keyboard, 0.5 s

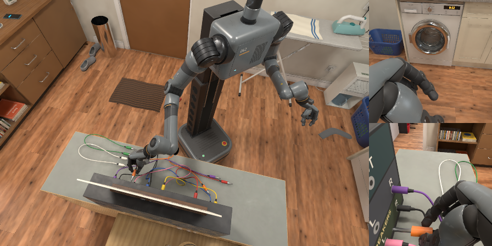R -199 965 315, -14 86 -49, -88 12 46, 2, tips 17 34 124, 25 58 124, 6 45 64, -13 42 57. L 727 909 579, -1 83 -56, -97 -14 -19, 12, tips 17 -27 123, 25 -66 125, 6 -44 75, -13 -40 67. Base. Camera 1076, 4 85 52, 100 -5 0

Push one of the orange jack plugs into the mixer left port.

R> a3 f1 s11 x2
